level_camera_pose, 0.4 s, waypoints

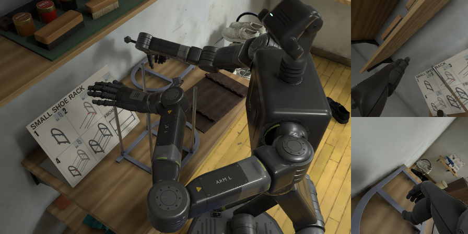R -105 1082 1387, 0 100 0, 43 0 90, 32, tips 15 23 125, 21 70 126, 4 70 125, -13 71 121, -27 73 110. L -180 780 772, -53 83 18, 78 56 -26, 29, tips 56 -104 74, 27 -144 96, 4 -153 102, -18 -145 98, -40 -121 88. Base. Camera 1170, 0 73 69, 100 0 0
R474771597500600500543500590032t500500500i500500500m500500500r500500500l500500500 L455695443447583518578556474029t500500500i500500500m500500500r500500500l500500500 B500500500

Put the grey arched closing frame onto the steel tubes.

R474782597500600500542500591028t500504500i500497500m500497500r500498500l500498500 L455695443446582518577557473030t499500500l499498497 B499500500
